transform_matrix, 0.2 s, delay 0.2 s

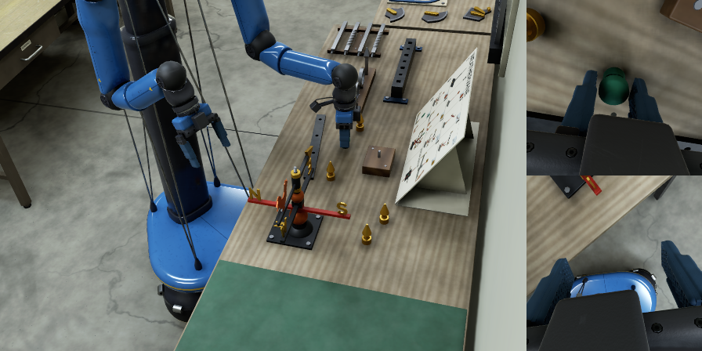R 404 -172 204, 42 6 -91, 3 -100 -5, 94. L 475 265 30, 0 0 -100, 65 -76 0, 36. Base. Camera 1495 -819 1214, -60 45 -66, 66 75 -9
right matrix: 0.907 0.029 0.420 0.404 0.004 -0.998 0.059 -0.172 0.421 -0.052 -0.906 0.204; gripper: 0.094
left matrix: 0.764 0.645 0.003 0.475 0.645 -0.764 0.000 0.265 0.002 0.002 -1.000 0.030; gripper: 0.036
base: 0.000 0.000 0.000

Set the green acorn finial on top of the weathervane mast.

left matrix: 0.752 0.659 0.002 0.477 0.659 -0.752 0.000 0.264 0.002 0.002 -1.000 0.037; gripper: 0.000
